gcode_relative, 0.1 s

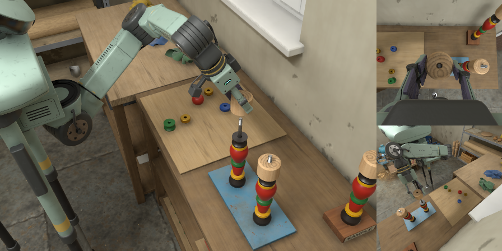R 641 -275 352, 50 -4 -87, -8 -100 0, 54. Base. Camera 217 -881 953, 30 67 -68, 89 -46 -6

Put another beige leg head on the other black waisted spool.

G91 G1 X0.0 Y-0.1 Z-7.9 A0.0 B0.0 C0.0 S45.5
